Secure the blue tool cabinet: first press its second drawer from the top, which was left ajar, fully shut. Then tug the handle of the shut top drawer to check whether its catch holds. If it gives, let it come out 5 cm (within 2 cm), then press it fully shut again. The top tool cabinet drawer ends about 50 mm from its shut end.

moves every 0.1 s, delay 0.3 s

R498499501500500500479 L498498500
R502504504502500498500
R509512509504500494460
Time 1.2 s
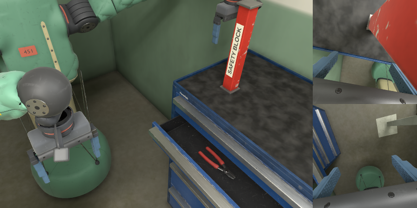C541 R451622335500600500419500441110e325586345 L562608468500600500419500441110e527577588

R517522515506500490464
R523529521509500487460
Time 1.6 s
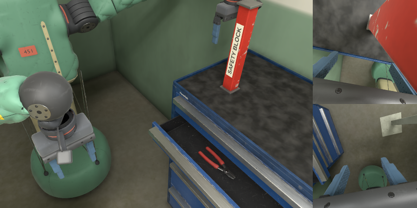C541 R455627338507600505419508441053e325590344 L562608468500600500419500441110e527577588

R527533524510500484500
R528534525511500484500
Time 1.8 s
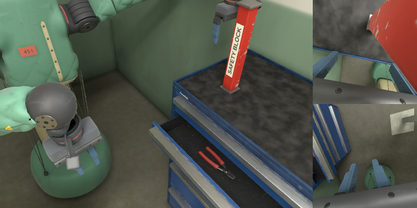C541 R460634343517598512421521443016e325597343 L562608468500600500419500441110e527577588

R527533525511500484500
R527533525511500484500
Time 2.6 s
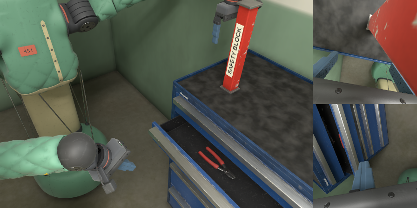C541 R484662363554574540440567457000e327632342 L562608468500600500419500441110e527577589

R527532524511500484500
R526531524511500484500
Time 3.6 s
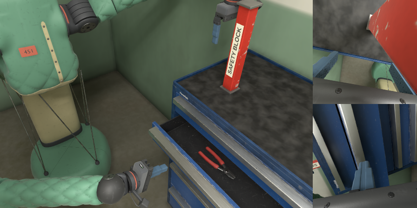C541 R508691384578525557480597485000e338683361 L562608468500600500419500441110e527577588

hold
hold
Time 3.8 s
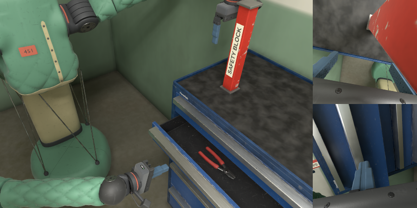C541 R508692384579524557480597486000e338684362 L562608468500600500419500441110e527577588

R499497500
R499496501
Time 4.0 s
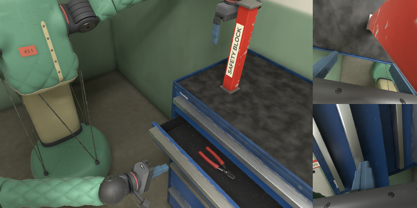C541 R508692384579525557480597486000e338684362 L562608468500600500419500441110e527577588

hold
hold
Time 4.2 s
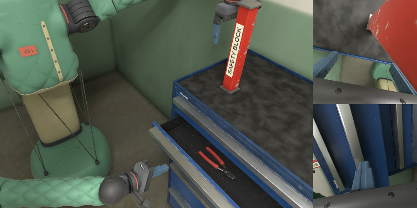C541 R508692384579525557480597486000e338684362 L562608468500600500419500441110e527577588

R498498500
hold
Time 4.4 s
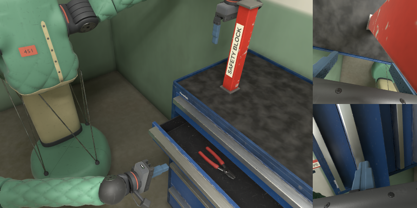C541 R508691384579525557480597486000e338684361 L562608468500600500419500441110e527577588

R500498501
R507498506
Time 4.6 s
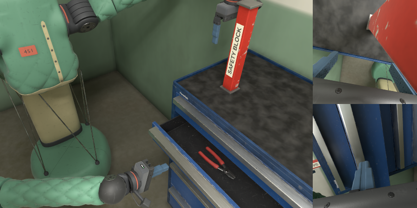C541 R508691384579525557480597486000e338684361 L562608468500600500419500441110e527577588

R515499512
R520499515
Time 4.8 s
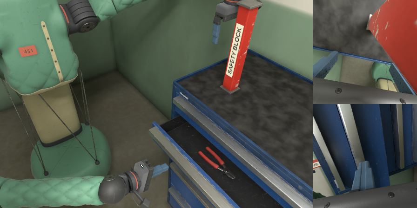C541 R508691384579525557480597486000e338684361 L562608468500600500419500441110e527577588

R520499515
R521498516e527499508
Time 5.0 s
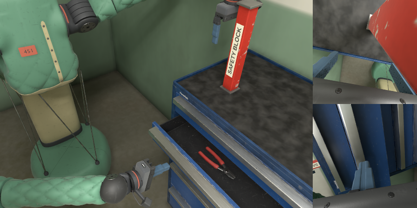C541 R511691387578524557480597486000e341684362 L562608468500600500419500441110e527577588

R522499517e529498509
R528499521e534499512
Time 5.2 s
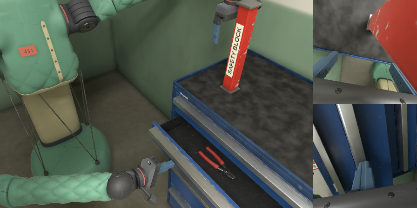C541 R515691390578525557480597486000e345684364 L562608468500600500419500441110e527577588

R531499523e537499515
R533499524
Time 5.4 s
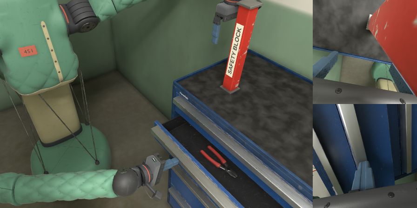C541 R519691393579524557480597486000e350683365 L561608468500600500419500441110e527577588

R530498523
R524498519
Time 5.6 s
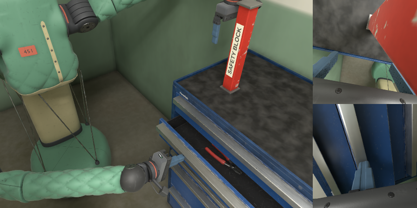C541 R527691399579524557480597486000e356683367 L562608468500600500419500441110e527577588

R517498513
R512497510
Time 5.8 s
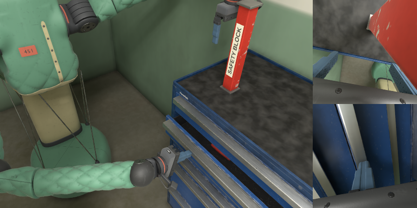C541 R532691402578525557480597486000e362682370 L562609468500600500419500441110e527577588

R509497508
R507497506
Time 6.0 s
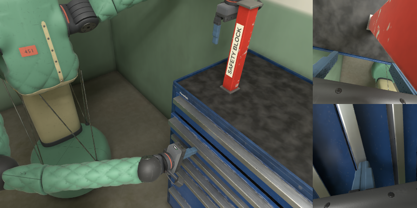C541 R537691405578525557480597486000e366682372 L562608468500600500419500441110e527577588

R505498504
R504498504
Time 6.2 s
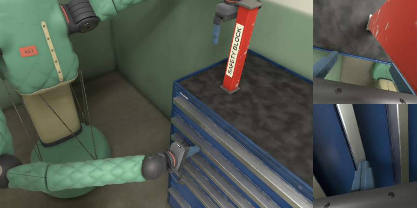C541 R539691407578525557480597486000e369682373 L562608468500600500419500441110e527577588

hold
hold
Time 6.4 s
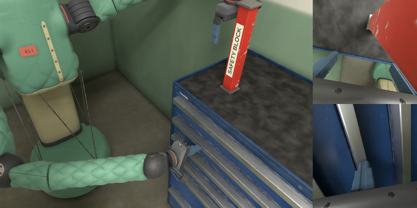C541 R539691407578525557480597486000e369682374 L561608468500600500419500441110e527577588

R496494498500500499510e501499500 L499499501
R488489492501500498540
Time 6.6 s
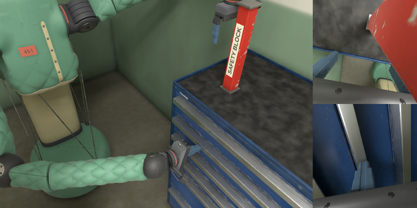C541 R539691407578525557480597486000e369682374 L562608468500600500419500441110e527577588

R483480488503500496540
R482471489504500494527
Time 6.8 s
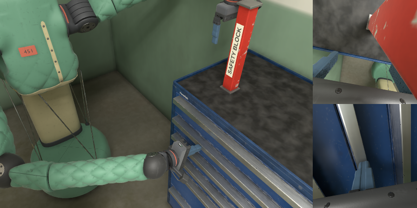C541 R539691407578524557480597486003e369682373 L562608468500600500419500441110e527577588

R487462493505500492500 L497497500
R492456496506500491500e500509506
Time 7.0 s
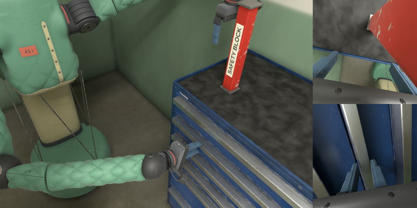C541 R536688405579522558482598488043e366682372 L562609469500600500419500441110e527577588

R499456501507500491500e508508510
R505459505506500491500e515507513
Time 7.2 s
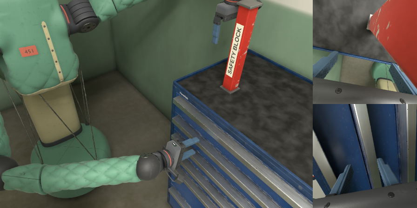C541 R533680403580516558487599491052e363684371 L562608468500600500419500441110e527577588

R511469509504500493500
R515478512503500496500 L498498500
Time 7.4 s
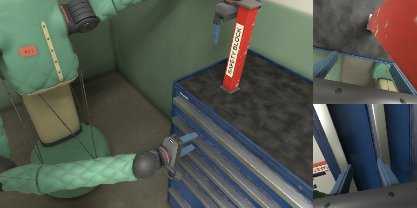C541 R533672403581508559494600495052e363685372 L562608468500600500419500441110e527577588

R517488513
R516494513
